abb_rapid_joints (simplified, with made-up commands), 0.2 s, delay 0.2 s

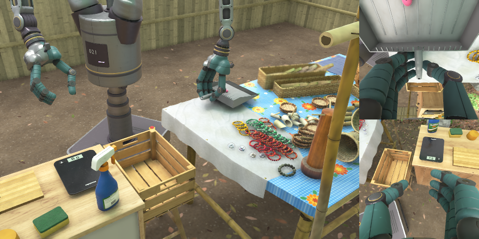R joints -22 52 -13 114 106 25 -66, 669 172 999, 27 62 -74, 92 -40 0, 70, tips 0 -51 232, 37 48 235, 0 48 235, -37 48 235. L joints 102 36 15 117 15 16 133, 105 680 822, 21 -12 -97, 50 87 0, 16, tips 0 23 231, 37 -18 234, 0 -22 235, -37 -21 234. Torso joints 215. Camera 1643 1143 1668, -78 -33 -53, -39 92 1
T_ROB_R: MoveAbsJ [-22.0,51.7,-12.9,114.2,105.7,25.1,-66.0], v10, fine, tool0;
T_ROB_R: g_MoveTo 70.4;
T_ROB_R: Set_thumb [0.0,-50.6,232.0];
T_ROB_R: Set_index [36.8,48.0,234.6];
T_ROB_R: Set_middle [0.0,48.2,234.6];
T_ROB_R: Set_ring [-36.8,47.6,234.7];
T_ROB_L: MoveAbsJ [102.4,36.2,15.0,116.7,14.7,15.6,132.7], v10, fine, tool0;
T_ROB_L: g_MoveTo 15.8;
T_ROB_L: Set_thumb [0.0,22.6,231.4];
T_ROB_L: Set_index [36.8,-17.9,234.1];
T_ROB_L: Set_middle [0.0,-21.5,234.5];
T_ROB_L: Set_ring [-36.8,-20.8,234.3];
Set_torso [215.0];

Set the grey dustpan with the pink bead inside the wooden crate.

T_ROB_R: g_MoveTo 70.7;
T_ROB_R: Set_thumb [0.0,-50.9,232.1];
T_ROB_R: Set_index [36.9,48.1,234.6];
T_ROB_R: Set_ring [-36.9,47.8,234.4];
T_ROB_L: MoveAbsJ [89.3,31.3,7.0,122.1,11.2,11.8,136.3], v300, fine, tool0;
T_ROB_L: g_MoveTo 1.3;
T_ROB_L: Set_thumb [0.0,-0.6,221.1];
T_ROB_L: Set_index [36.9,-6.5,229.5];
T_ROB_L: Set_middle [0.0,-8.0,229.8];
T_ROB_L: Set_ring [-36.9,-8.0,229.8];
